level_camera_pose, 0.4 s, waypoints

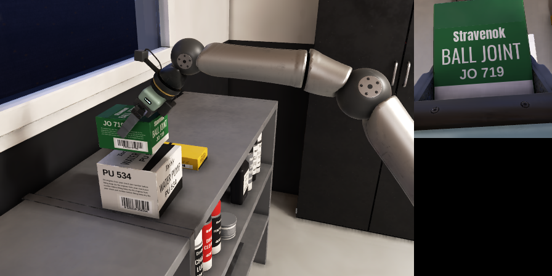R -177 325 849, -62 76 20, 30 -1 95, 99. Camera 877, 0 39 92, 100 0 0
R456581462438576520530499595099

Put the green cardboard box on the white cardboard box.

R458586467438576520530499595094
